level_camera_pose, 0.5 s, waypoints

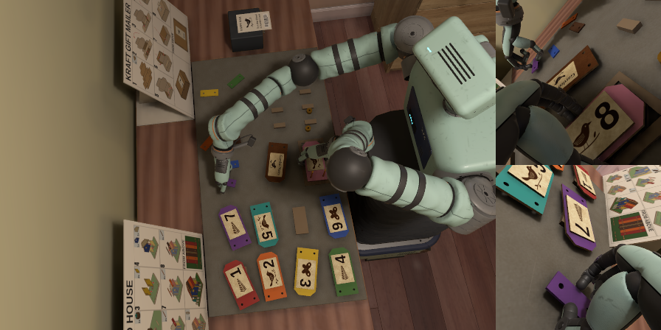R -124 1227 409, 0 100 -2, -23 -1 -97, 11, tips 15 22 91, 15 54 92, 5 37 54. L 146 1220 477, -2 100 1, 100 2 9, 59, tips 12 -2 104, 18 -74 105, 3 -74 105. Base. Camera 1248, -4 93 35, 100 5 0
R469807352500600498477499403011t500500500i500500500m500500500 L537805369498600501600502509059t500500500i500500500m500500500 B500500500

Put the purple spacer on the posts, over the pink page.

R477800353500600498481498402000t500502498i500495499 L537796369498600501600502509070t500505500i500493500m500494500
